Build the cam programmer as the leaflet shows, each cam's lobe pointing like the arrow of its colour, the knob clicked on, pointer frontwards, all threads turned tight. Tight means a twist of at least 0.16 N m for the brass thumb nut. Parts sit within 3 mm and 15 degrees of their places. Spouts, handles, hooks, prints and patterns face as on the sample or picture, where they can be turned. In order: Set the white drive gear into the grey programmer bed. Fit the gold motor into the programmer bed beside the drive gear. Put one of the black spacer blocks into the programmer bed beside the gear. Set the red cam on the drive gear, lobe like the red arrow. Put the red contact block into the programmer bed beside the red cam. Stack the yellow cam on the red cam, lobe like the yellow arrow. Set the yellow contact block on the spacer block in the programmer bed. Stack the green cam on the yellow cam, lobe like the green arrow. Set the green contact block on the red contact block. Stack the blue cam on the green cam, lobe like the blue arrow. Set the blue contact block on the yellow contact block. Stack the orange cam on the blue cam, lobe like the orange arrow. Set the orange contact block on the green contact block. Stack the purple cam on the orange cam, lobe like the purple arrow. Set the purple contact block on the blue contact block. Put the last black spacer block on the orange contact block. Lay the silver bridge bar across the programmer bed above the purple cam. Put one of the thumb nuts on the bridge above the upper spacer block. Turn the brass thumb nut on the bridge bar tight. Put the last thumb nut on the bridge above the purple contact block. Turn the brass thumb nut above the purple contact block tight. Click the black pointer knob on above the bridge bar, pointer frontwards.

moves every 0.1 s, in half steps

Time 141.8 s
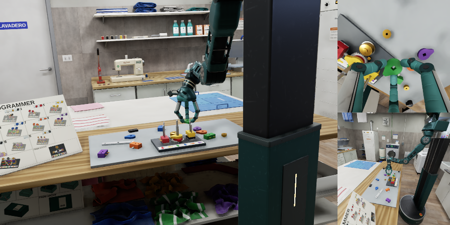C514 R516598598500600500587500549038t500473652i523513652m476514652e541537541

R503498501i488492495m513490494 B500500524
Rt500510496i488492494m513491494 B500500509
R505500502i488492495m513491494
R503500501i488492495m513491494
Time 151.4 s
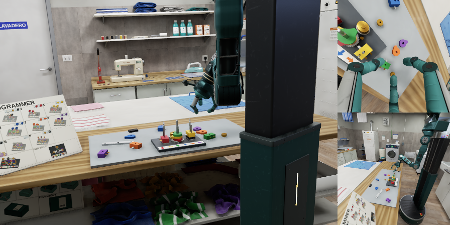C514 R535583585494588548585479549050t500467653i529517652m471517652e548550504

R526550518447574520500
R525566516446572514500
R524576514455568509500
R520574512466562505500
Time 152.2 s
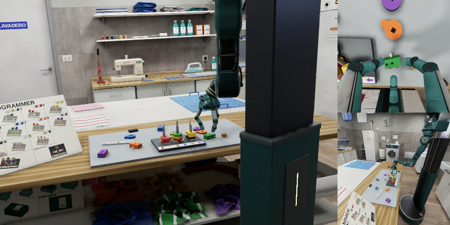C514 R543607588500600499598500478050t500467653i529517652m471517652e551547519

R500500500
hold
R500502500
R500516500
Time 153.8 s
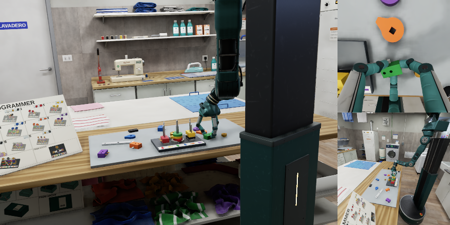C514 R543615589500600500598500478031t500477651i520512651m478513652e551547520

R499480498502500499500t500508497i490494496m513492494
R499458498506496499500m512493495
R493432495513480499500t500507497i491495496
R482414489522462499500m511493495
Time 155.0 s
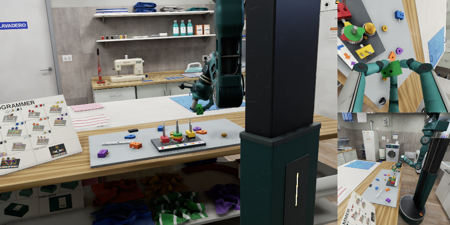C514 R528579582487575565556452567032t500476652i520512651m478513652e547551495

R461492483532426450500i493497497
R461498483526428444500m510493496
R461502483525428442500
R461502483522428442500
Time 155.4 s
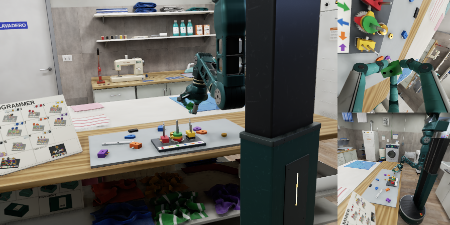C514 R519579578477567570491426567032t500476652i520512651m478513652e548551490

R461502483519428441500i492497497m511493495
R461502483514428439500
R462502485510428440500i493497497m510493495
R461502488505428440500i493497497m510493495
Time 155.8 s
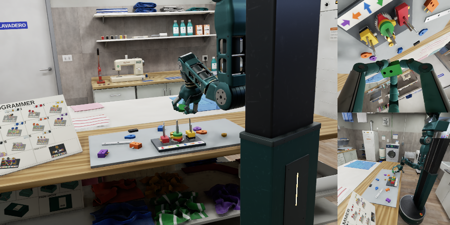C514 R510579574470571564429439535032t500476652i520512651m478513652e548551492

R461502488501426440500i493497497m510493495
R462502485495424443500i492497497m510493495
R463502487489426444500i492497497m510492495
R464502488483424445500i492497497m511492495
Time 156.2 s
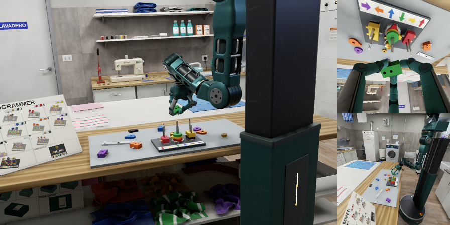C514 R502580571474586545404478486032t500476652i520512651m478513652e543551498

R464502488477422451500t500507497i492497497m511492495
R464502488474422455500i492497497m511492495
R467504491473426460500i492497497m511492495
R472504491475432468500i491497497m511492495
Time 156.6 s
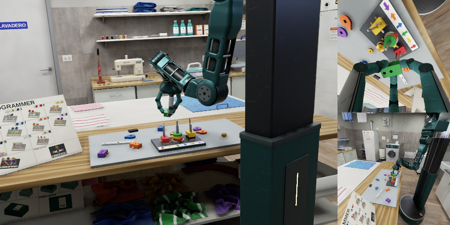C514 R495581567489598516424502435032t500477652i520512651m478513652e533549506

R479506491481446479500i491496497m511491495
R484508493485462486500i491496496m512491494
R491510496491478492500i491496496m512491494
R496512497493488495500i491497496m512491494
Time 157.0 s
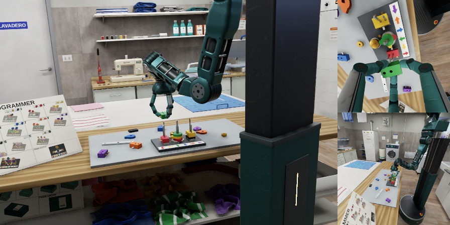C514 R491582566499600502448501415032t500477652i520512651m478513652e530548509

R497512499i491497497m512491495
R498508501t500508497i491497497m512491494
Ri491497497m512491494
Ri491497496m512491494
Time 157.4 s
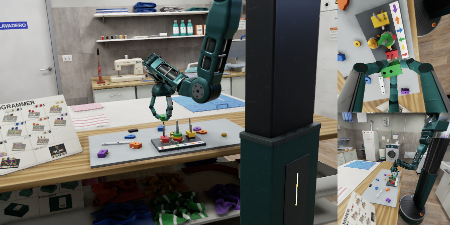C514 R491584565500600500450500414032t500477652i520512651m478513652e529548509

Ri491497497m511491495
Rt499507497i491497497m511491495
Ri492497497m511491494
R503504501500502500500i492497497m511491494
R503508501500504500500i492497497m511491494
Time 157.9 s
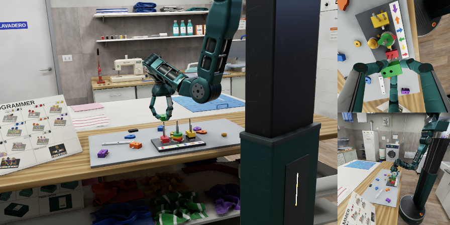C514 R491585565500600500449500414032t500477651i520512651m478513652e529548509

R500512500i491497497m512491494
R500514500i491497496m512491494
R500516500t499508497i491497496m512490494
R500518500i491497497m512490494
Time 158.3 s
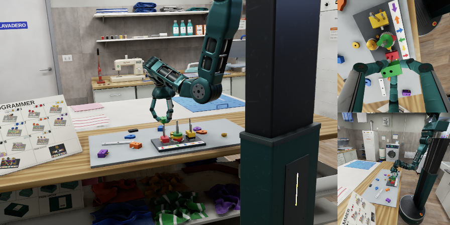C514 R491588566500600500448500414031t500477651i520512651m478513651e530548508

R500518500i491497497m513490494
R500518500i490497497m513490494
R500518500i490497496m512490494
R500518500i491497496m512491494
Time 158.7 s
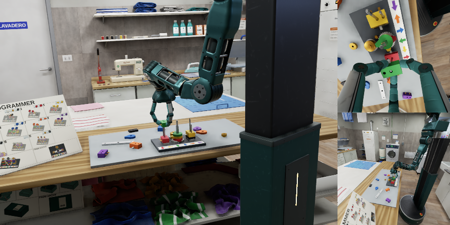C514 R491592566500600500448500415031t500477651i520512651m478513652e531548508

R500522500i491497497m511491495
R500528500i492498497m511491495
R500540500i492498497m512490494
R500548500t499507497i492498497m512490494
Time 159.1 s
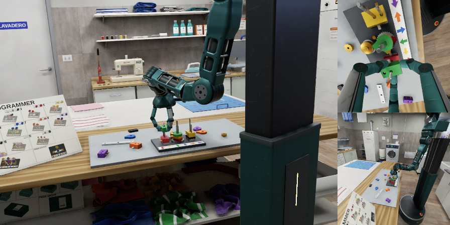C514 R491598566500600500448500414032t500477651i520512651m478513652e531549507

R500540500t499507497i492498497m512491494
R500524500t499507497i492498497m512491494
R500510500t499507497i492498497m512490494
Rt499508497i491498497m513490494
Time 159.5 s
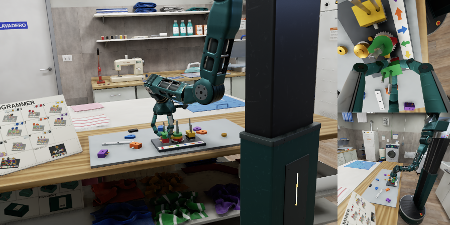C514 R491605566500600500448500415032t500477651i520512651m478513652e532549507

Rt499508497i491497497m513490493
Rt499508497i491497497m513490493
R500500500t500506498i494498498m509493496
R500502500t500502499i498499499m503498499
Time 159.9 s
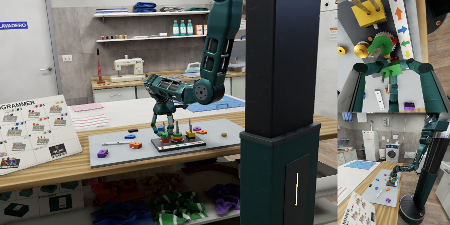C514 R491605566500600500448500415032t500477651i520512651m478512652e532549507

Rt500499500i501500500m499500500
Rt500498500i501501500m499501500
R500498500t500498500i502501500m499501500
R500492500t500498500i502501500m498501500
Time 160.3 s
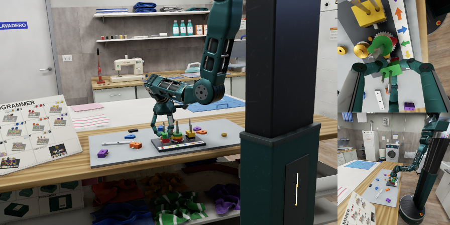C514 R491604565500600500448500415036t500474652i522513652m476514652e532549507

R500482500t500494500i505503500m495503500
R500466500i505503500
R500450500t500495501i505503501
R500432500
